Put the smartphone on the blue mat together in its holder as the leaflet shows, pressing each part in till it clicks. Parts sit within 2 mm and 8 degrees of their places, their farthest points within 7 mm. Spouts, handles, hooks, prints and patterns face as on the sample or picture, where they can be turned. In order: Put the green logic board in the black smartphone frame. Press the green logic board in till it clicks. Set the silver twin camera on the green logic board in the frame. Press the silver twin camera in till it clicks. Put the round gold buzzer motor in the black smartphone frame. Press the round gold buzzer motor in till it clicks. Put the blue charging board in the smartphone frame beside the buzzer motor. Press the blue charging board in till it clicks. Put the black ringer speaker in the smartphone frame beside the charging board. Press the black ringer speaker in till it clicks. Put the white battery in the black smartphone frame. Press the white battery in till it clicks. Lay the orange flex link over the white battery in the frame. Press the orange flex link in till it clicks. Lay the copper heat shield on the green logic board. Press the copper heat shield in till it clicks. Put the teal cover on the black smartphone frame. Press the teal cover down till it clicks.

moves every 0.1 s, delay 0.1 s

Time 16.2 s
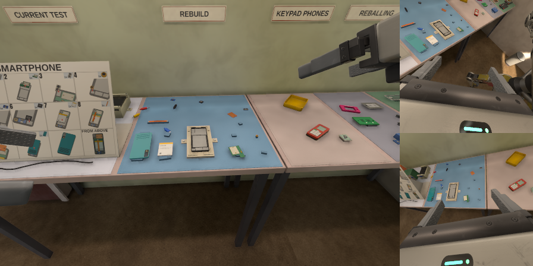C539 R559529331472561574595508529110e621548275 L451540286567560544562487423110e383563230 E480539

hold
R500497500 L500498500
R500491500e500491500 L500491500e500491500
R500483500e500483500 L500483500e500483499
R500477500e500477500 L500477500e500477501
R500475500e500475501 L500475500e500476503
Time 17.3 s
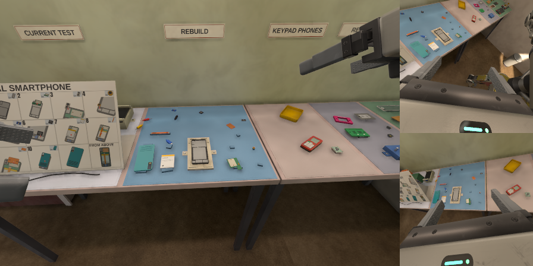C539 R559528331472561574595508529110e621547276 L451538286567560544562487423110e382562232 E480539

R500494500 L500494500
R500499500
hold
hold
hold
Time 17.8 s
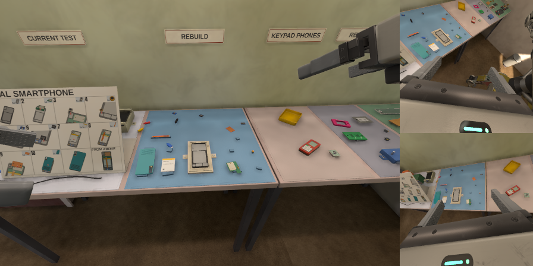C539 R559530331473561574595508529110e621549275 L451540286567560544562487423110e383563230 E480539

B500500499
B500500492
B500500480
R501500500 B500500466
L501500500 B500500453
R501500499 B500500443
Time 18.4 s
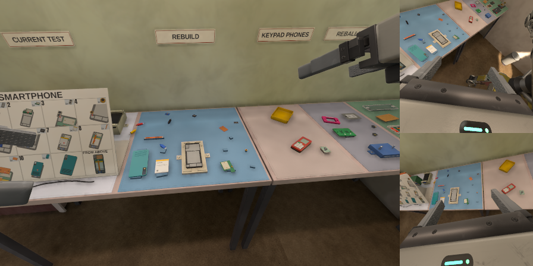C539 R559530331473561574595508529110e621549275 L451540286567560544562487423110e383563231 E480539

L501500501 B500500435
B500500429
R501500500 B500500426
B500500427
B500500429
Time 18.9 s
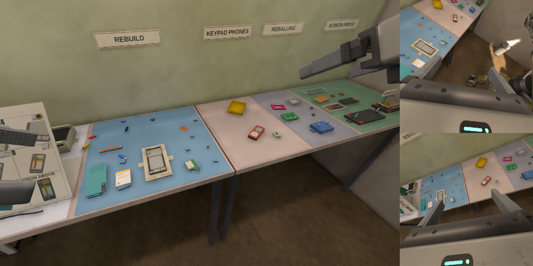C539 R559530331472561574595508529110e621549275 L452540286567560544562487422110e383563231 E480539

B500500434
B500500442
B500500452
R499500500 B500500464
L499500499 B500500476
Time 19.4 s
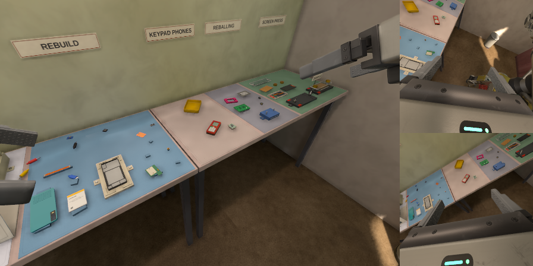C539 R559530331472561574595508529110e621549275 L452540286567560544562487422110e383563231 E480539

R499500501
R499500501 B506500500
B516500505
B529500507
B541500509
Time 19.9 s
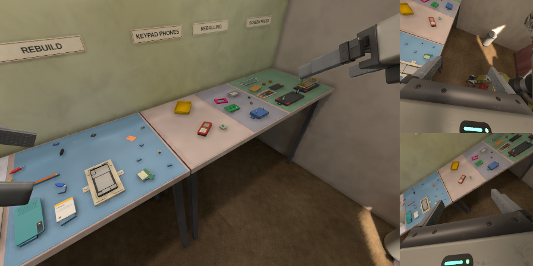C539 R559529331472561574595508529110e621549276 L451540286567560544562488423110e382563231 E480539

R499500502 B550501510
B557501512
B562501514
B563501514
B562501514
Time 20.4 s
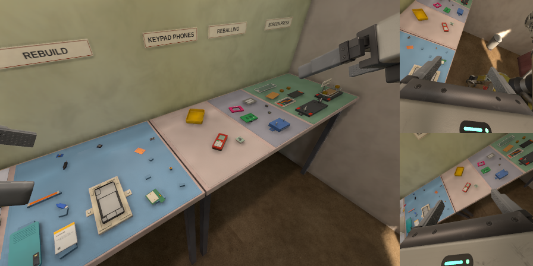C539 R559529331472561574595508529110e621548276 L451540286567560544562487423110e383563231 E480539

B559500513
R500500499 B553500512
B544500510
B534501508
B522501505
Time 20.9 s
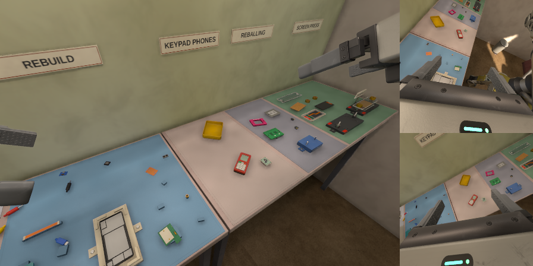C540 R559530331473561574595508528110e621548275 L452540286567560543562487423110e383563230 E480539

B510500502
hold
hold
hold
hold
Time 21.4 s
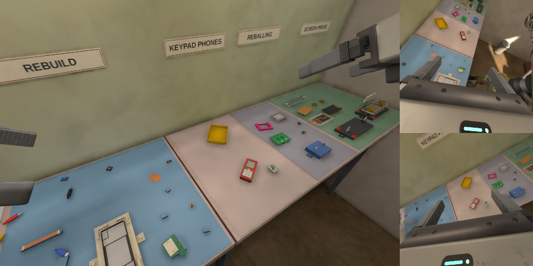C539 R559530331472561574595508529110e621549276 L451540286567560544562487422110e382563231 E480539

hold
hold
E505503
E526513
E557529
E590545
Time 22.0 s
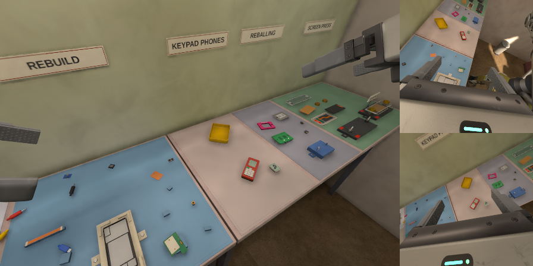C540 R562529330475561575596508526110e622548272 L453539287568560542560487421110e383563234 E482540

E613557
E619560
E607554
E578539
hold
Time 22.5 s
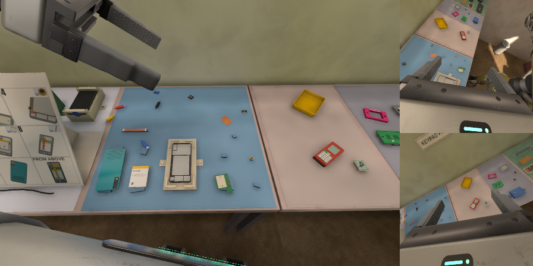C556 R605524287517561577596508472110e627543206 L490534307580560500510487401110e403558298 E513556

hold
hold
hold
hold
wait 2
R498502501501497502460
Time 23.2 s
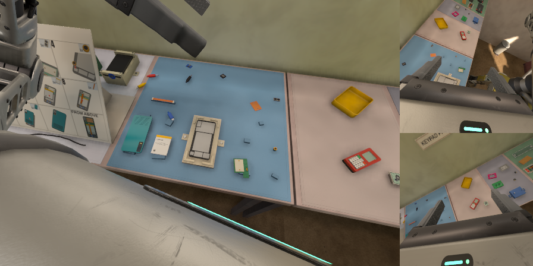C561 R612523272529561574590508458110e622542189 L502533309579560488495487401110e414556314 E522560

R496504501501494505460
R493511501500489508460
R489520502498485510460
R484532501494482510460
R480543499490481508486
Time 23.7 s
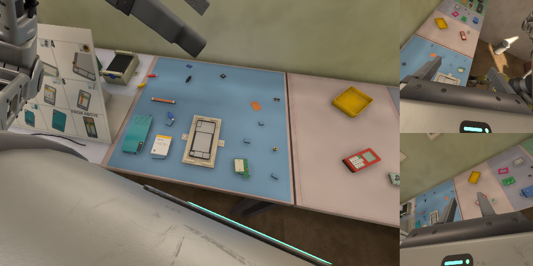C561 R610526272514563576594517469049e619549188 L502533309579560488495487401110e414556314 E522560

R476553497485480506500
R474559495482480504500
R474561494481479504500e496500491
R474561494482479505500
R474560494483478507500
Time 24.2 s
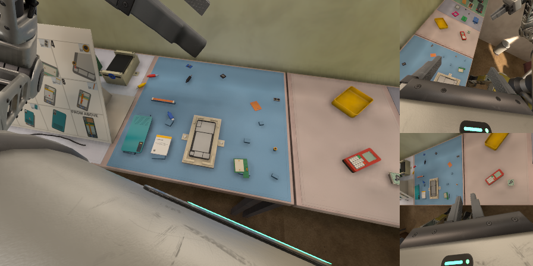C561 R596556270477582553597526502020e615556185 L502533309579560488495487401110e414556314 E522560

R475556495485479508500
R479542497489485506500
R483528499493491503500e511479507
R484522501495494502500e513472509
R484522502495495502500e513474514
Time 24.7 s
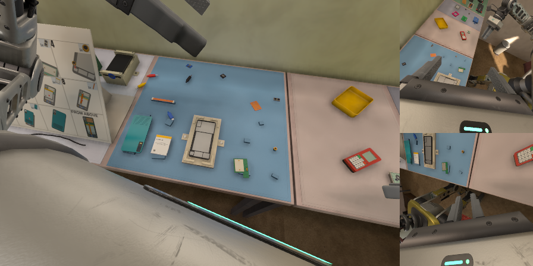C561 R584583268456587521589539525020e619548187 L502533309579560488495487401110e414556314 E522560

R484519503495497500500e509493517
R484516505496499498500e502518518
R482514506496500497500e497533519
R481514506496501497500e494534521
R479514507496502496500e492534523
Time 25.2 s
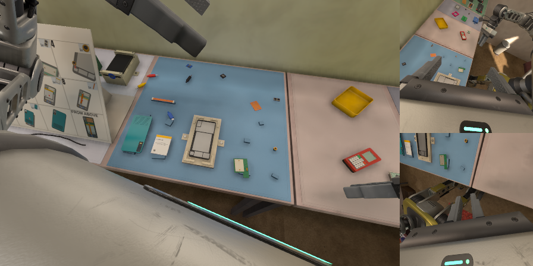C561 R575592270456589511588541525020e622549196 L502533309579560488495487401110e414556314 E522560

R469518512495504492500e486545538
R457523519494507488500e477552556
R452524523494508486500e471546566
R452523522494509486500e470530568
R452523521495509486500e472513570
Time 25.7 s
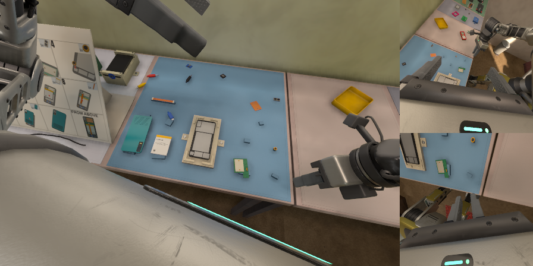C561 R556603278472596505595527514020e612573220 L502533309579560488495487401110e414556314 E522560

R452523521495509486500e471501571
R459522519497507487500e471495561
R467520516498505490500e474492547
R478515511499502494500e482493530
R488510507e491495516
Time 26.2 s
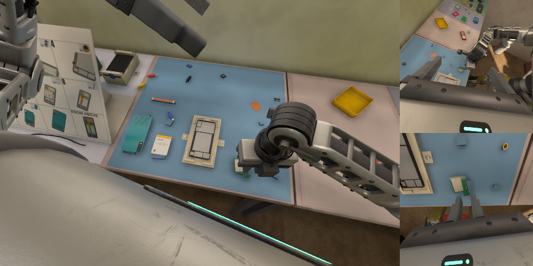C561 R533615289497600500600503499020e596574254 L502533309579560488495487401110e414556314 E522560

R495505504500500500500e497497506
R499502501500500500500
hold
hold
R500503500
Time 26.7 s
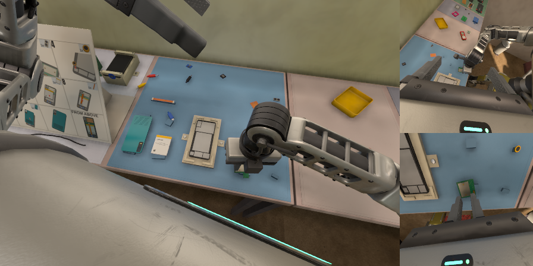C561 R529618291500600500600500498020e593573259 L502533309579560488495487401110e414556314 E522560

R500507501
R500509500
R500509500
R500507500
R500505500
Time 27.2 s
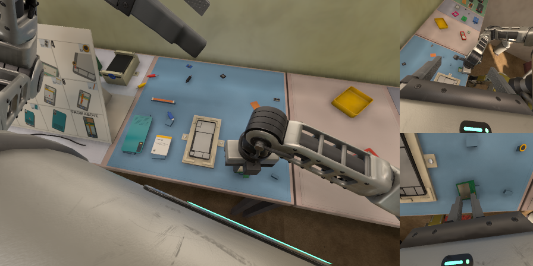C561 R529621291500600500600500498020e593574258 L502533309579560488495487401110e414556314 E522560

hold
hold
hold
R500500500500500500480
hold
hold
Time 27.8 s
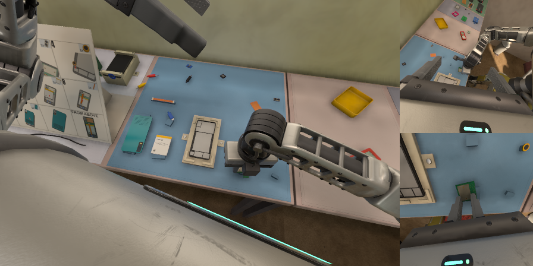C561 R529623291500600500600500498014e593574257 L502533309579560488495487401110e414556314 E522560

hold
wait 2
R500498500
R500495501500501500500
R498490503501504501500
R496488505501507501500
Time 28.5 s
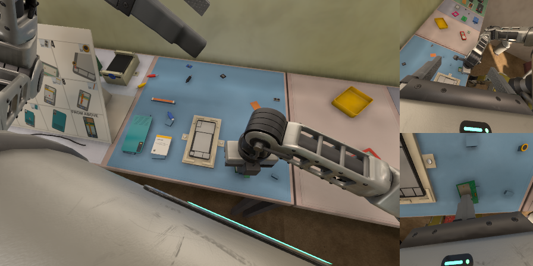C561 R529622291500600500600500498000e593574258 L502533309579560488495487401110e414556314 E522560

R493488509501514500500
R490489514502520501500e490497512
R488492518502526501500e490495514
R487495521502530502500e485499512
R486496522502531502500e483503509
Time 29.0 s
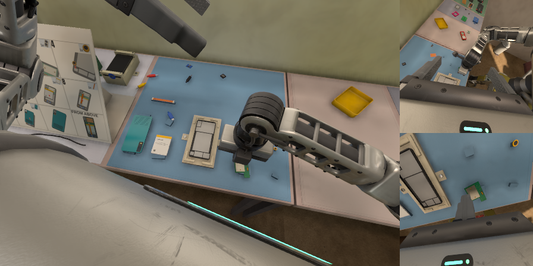C561 R525616297499600503595502468000e589573262 L502533309579560488495487401110e414556314 E522560

R486496521502531502500e485498512
R485497521502531502500e484497512
R486499521501531502500
R486501520499532502500e480499511
R486503520498532502500e480495514
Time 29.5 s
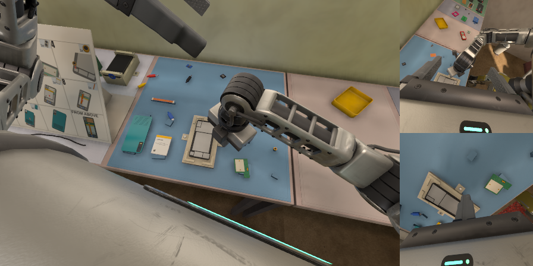C561 R517615309498600507560507421000e579573268 L502533309579560488495487401110e414556314 E522560

R486503521497531501500e477496512
R486503520497531500500
R485504520498529500500
R486505520498527500500
R487506519498521500500
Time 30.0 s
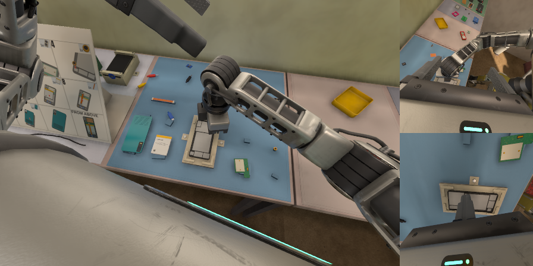C561 R509616320500600502506502400000e565571274 L502533309579560488495487401110e414556314 E522560

R489507516499514500500
R492505512500508500500
R495504508
R498502504
hold
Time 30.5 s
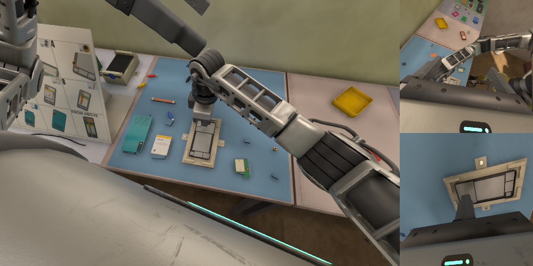C561 R504619327500600500481500402000e555569277 L502533309579560488495487401110e414556314 E522560

hold
R501498499500499500520
R502496497501496500500
R504494494501490500500
R507493489501483500500
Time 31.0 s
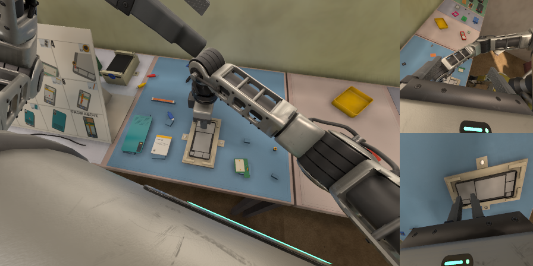C561 R504619327500600500483500401020e556569277 L502533309579560488495487401110e414556314 E522560

R511493485502476500500
R513494482503471500500
R515494479503468500500
R515495479503467500500
R515496479502467499500
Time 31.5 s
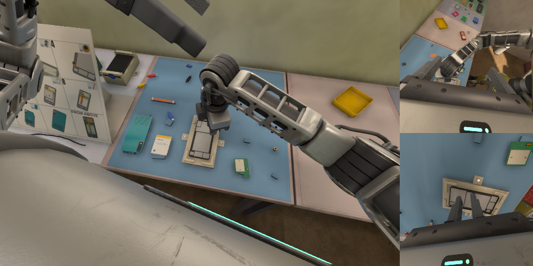C561 R510615319499600505530505405020e569570274 L502533309579560488495487401110e414556314 E522560

R515497479501468498500
R515499478500468498500
R515501478499467498500
R515502478498467498500
R515503478497467497500
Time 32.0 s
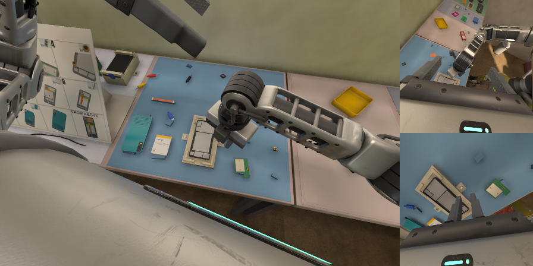C561 R518614308497600506576506436020e584567270 L502533309579560488495487401110e414556314 E522560

R515504477497468497500
R515504478498471498500
R514505480498478499500
R512506482498484500500
R509506487499491500500
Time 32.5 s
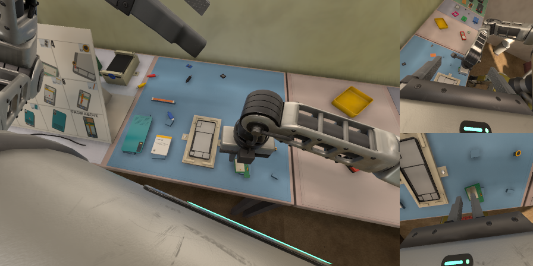C561 R527616295499600501600501491020e594564266 L502533309579560488495487401110e414556314 E522560

R506505492
R503503496
R501501499499500500500
hold
hold
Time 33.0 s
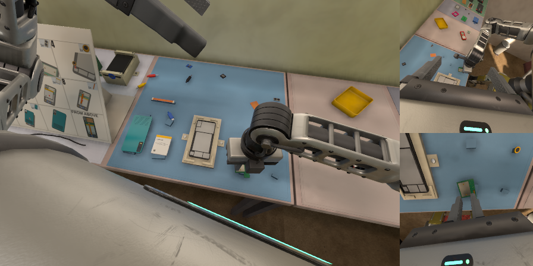C561 R530618291499600500600501500020e597564263 L502533309579560488495487401110e414556314 E522560

R500503500
R500507501501500499500
R500510501
R499510500
R500508500
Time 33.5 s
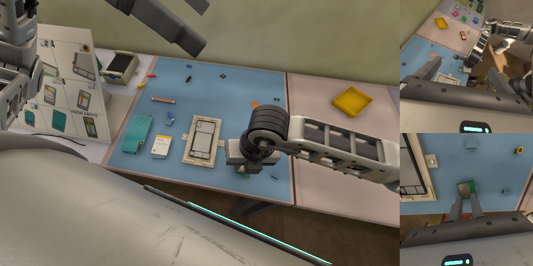C561 R530621291500600500600500500020e596565263 L502533309579560488495487401110e414556314 E522560

R500505500
hold
R500501500
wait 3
R500501500
hold
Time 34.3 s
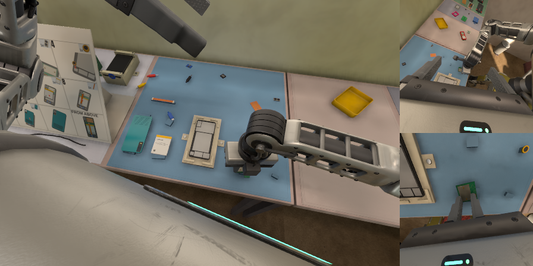C561 R530623291500600501600500500020e596566263 L502533309579560488495487401110e414556314 E522560

hold
hold
R500501500
hold
hold
R500501500500500500480
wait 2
